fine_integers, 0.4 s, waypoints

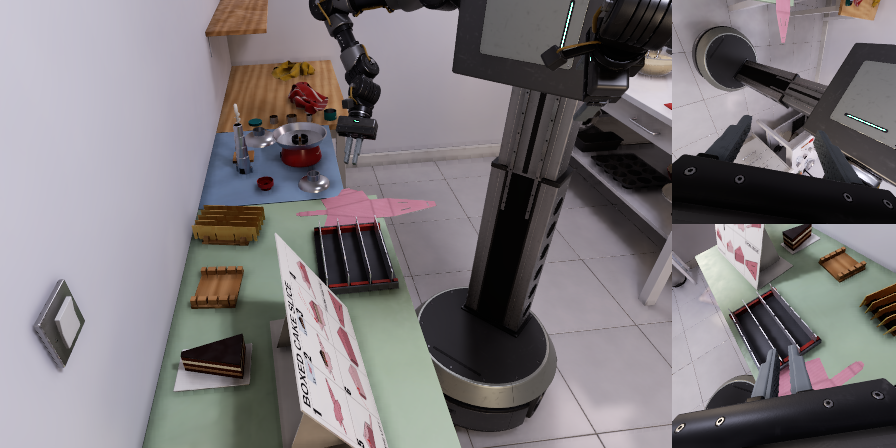R 311 -365 221, 65 29 -70, 42 -91 1, 13. L 376 201 567, -61 -35 -71, -61 -35 70, 80. Base. Camera 1206 404 851, -59 -55 -59, -67 74 -3
31144,-36453,22109,-26937,-5904,-11349,1304,37639,20148,56726,20938,-12103,-5000,8005,0,0,0

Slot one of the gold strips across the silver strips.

39060,-46684,22155,-29116,582,-12329,1304,37645,20153,56730,20931,-12109,-4999,8005,-6,0,-5
